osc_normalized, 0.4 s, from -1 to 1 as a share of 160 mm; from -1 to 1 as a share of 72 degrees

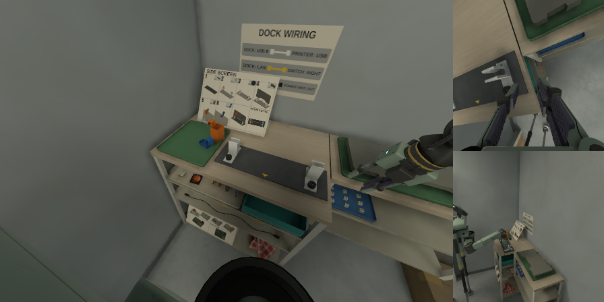R 654 -236 971, 26 20 -94, -35 -89 -29, 36. Base. Head 23 42. Camera 233 32 1347, 68 29 -68, 39 -92 0

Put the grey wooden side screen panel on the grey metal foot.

[0.000, 0.000, 0.000, 0.000, 0.000, 0.000, 0.40, 0.096, -0.414, 0.014, 0.000, 0.000]
